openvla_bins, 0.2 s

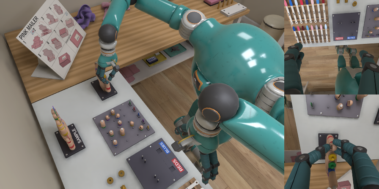R -159 -72 974, -12 69 71, -77 39 -51, 5, tips 0 -11 144, 12 10 146, -12 12 147. L 138 160 574, -1 62 79, -44 -71 55, 126, tips 0 75 145, 12 -74 147, -12 -74 147. Base. Camera 851, 1 -62 -79

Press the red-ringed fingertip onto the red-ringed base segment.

129 121 119 126 140 138 17 128 125 128 128 131 128 128 131 128 128 128 128 128 128 128 255 128 128 128 128 128 128 128 128 128 128 128 128
